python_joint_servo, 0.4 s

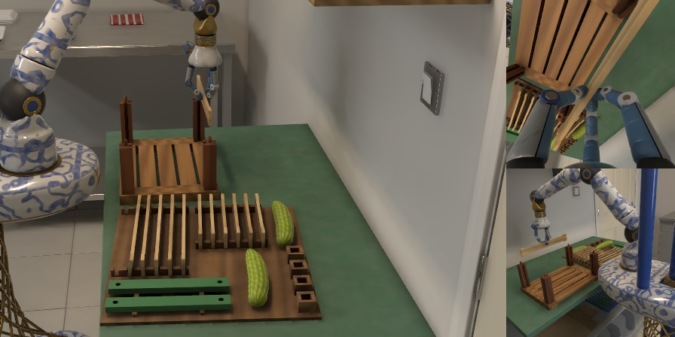R joints -34 31 -16 84 8 67 18, 526 203 236, -1 -1 -100, 100 0 -1, 2, tips 0 -13 145, 6 6 143, -5 6 143. Torso joints 572. Base. Camera 345 -1760 956, 15 89 -43, 99 -15 2
arm.servo_j([-0.601, 0.541, -0.273, 1.459, 0.143, 1.176, 0.310])
arm.gripper.move(0.002)
arm.move_thumb(0.000, -0.013, 0.145)
arm.move_index(0.006, 0.006, 0.143)
arm.move_middle(-0.005, 0.006, 0.143)
torso.move(0.572)
base.move(0.000, 0.000, 0.000)

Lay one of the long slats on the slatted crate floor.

arm.servo_j([-0.600, 0.554, -0.267, 1.478, 0.148, 1.137, 0.309])
arm.gripper.move(0.016)
arm.move_thumb(0.000, 0.010, 0.131)
arm.move_index(-0.015, -0.010, 0.124)
arm.move_middle(0.016, -0.010, 0.125)
